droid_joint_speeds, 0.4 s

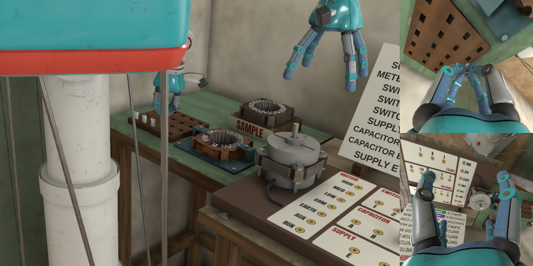R joints 82 22 -80 88 84 -82 -8, 419 -6 322, 0 0 -100, 0 100 0, 126, tips 0 -73 123, 72 0 123, 0 72 123, -72 0 123. L joints -10 13 14 100 4 -95 103, 248 479 74, -9 19 -98, 47 -86 -21, 10, tips 0 11 123, 8 0 123, 0 -12 123, -9 0 123. Torso joints 681. Base. Camera -24 -689 534, 28 87 -40, 96 -28 6

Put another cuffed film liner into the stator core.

[0.00, 0.00, 0.00, 0.00, 0.00, 0.00, 0.00, 0.00, 0.000, 0.000, 0.000, 0.000, 0.000, 0.000, 0.000, 0.000, 0.000, 0.000, 0.000, 0.000, 0.13, 0.06, -0.51, 0.09, 0.09, -0.03, -0.47, 1.00, 0.000, 0.000, 0.000, 0.000, 0.000, 0.000, 0.000, 0.000, 0.000, 0.000, 0.000, 0.000, 0.000, 0.000, 0.000, 0.000]
